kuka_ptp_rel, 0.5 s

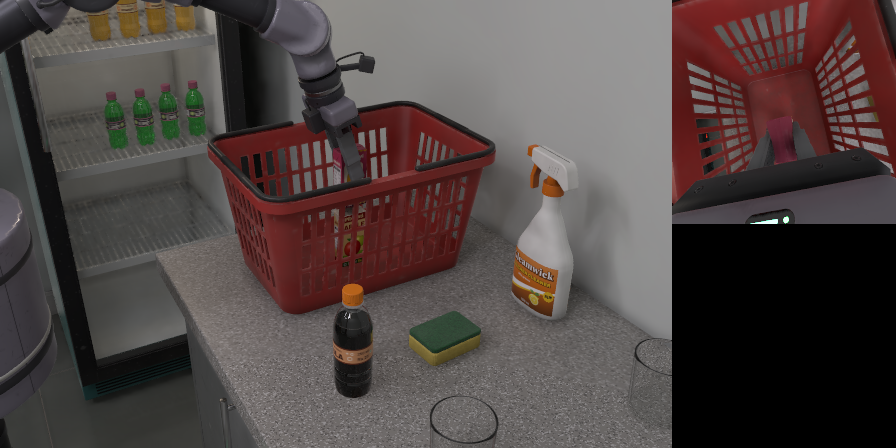R joints 54 55 62 -11 54 -26, 436 -545 185, 21 -21 -95, -70 -71 0, 27. Torso joints 281. Camera -675 -883 696, 84 28 -47, 31 -95 -2

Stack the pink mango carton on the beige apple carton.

PTP_REL {A1 -0.03, A2 1.12, A3 0.24, A4 0.55, A5 -1.61, A6 0.38}
GRIP(66.7)
